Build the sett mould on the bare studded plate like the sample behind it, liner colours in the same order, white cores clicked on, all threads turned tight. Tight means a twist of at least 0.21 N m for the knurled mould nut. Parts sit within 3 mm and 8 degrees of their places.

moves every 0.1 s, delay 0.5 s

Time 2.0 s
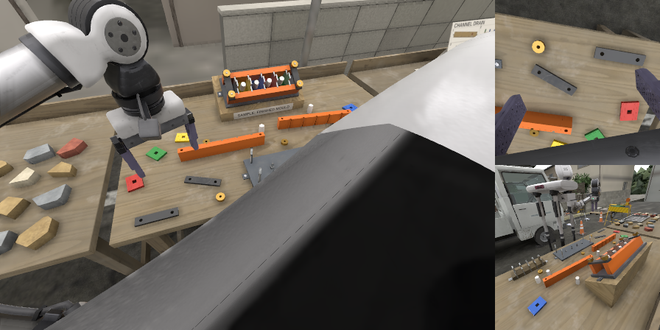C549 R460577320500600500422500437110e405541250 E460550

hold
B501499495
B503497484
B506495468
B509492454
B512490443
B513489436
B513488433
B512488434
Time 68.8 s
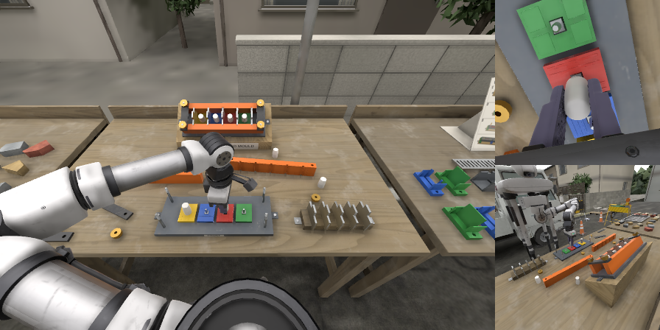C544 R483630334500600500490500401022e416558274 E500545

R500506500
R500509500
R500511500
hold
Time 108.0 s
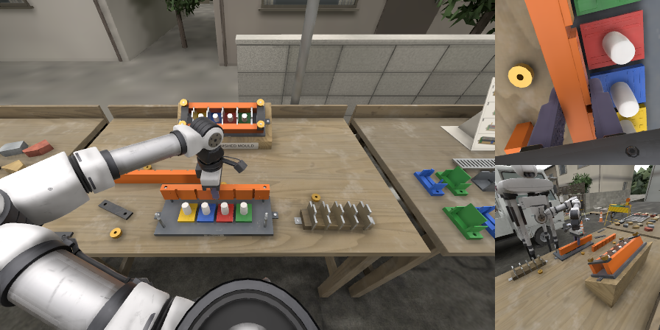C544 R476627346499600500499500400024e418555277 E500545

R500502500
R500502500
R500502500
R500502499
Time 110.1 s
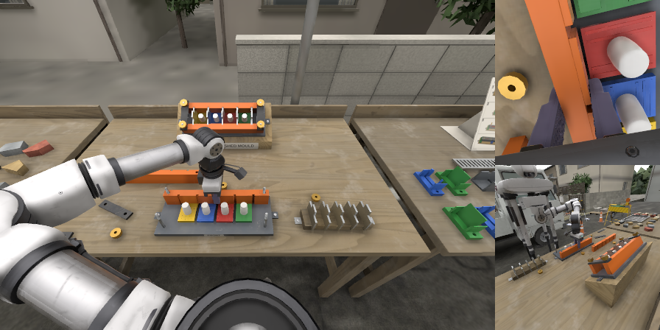C544 R476634346500600500499500400024e417558279 E500545

hold
R500488499
R498476500
R488471504
R478472510500501500508
R466478515
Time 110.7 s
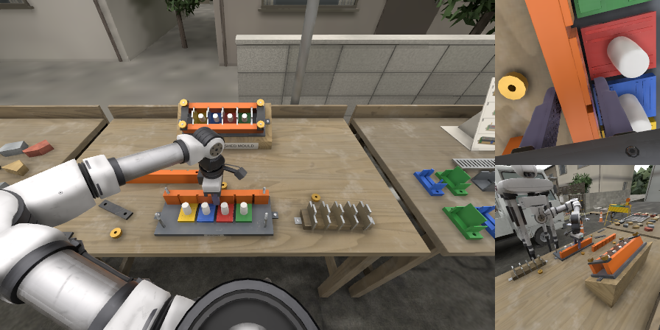C544 R476634346500600500499500400034e417558279 E500545

R458486518499500500500
R455490519
R454490519
R454490519
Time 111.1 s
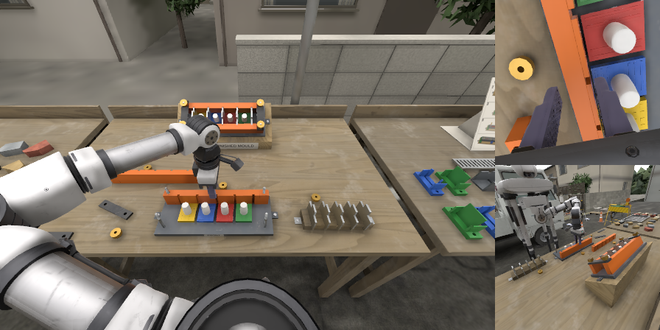C544 R471622348500600501499501400034e417553275 E500545

R455490519
R455490520500500500500
R455490519
R457490519
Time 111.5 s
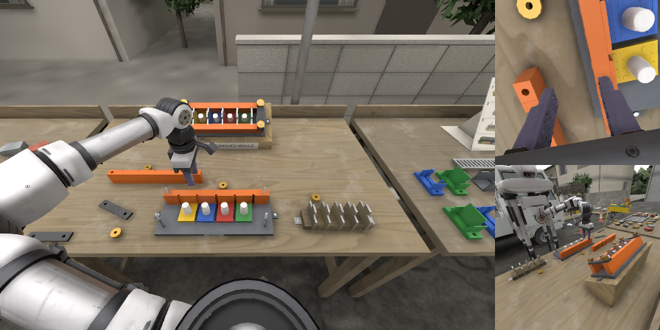C544 R452617356500600500499500400042e416554273 E500545

R460491518
R466493515
R474495511
R486497506
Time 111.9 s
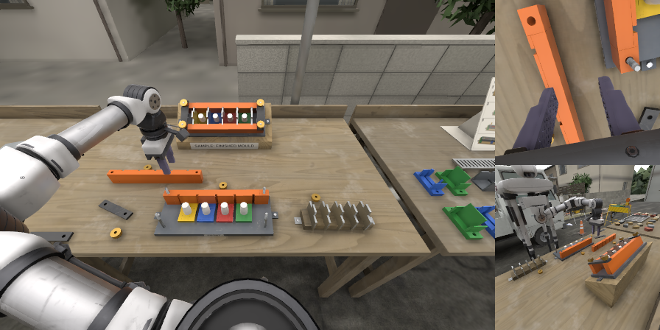C544 R433612365500600500499500400042e417555276 E500545

hold
hold
hold
R499510501
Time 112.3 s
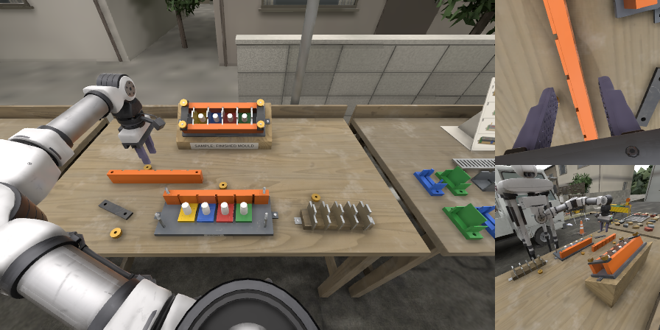C544 R418608372500600500498500400042e419556281 E500545

R499522501
R499531502
R499533502
R500534501
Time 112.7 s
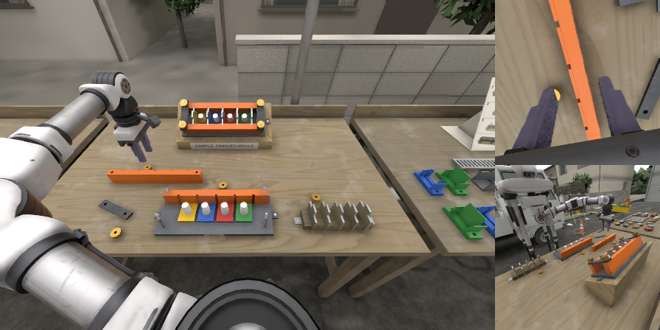C544 R417608372500600500498500400042e419556282 E500545

R500533501
R499529500
R500524500
R500518500
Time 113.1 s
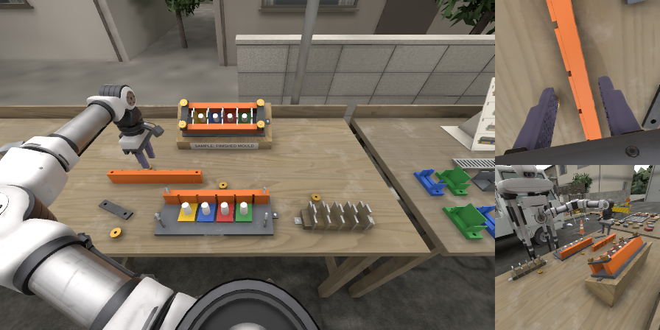C544 R416620373500600500499500400042e418562282 E500545

R501513500
R500507500
hold
hold
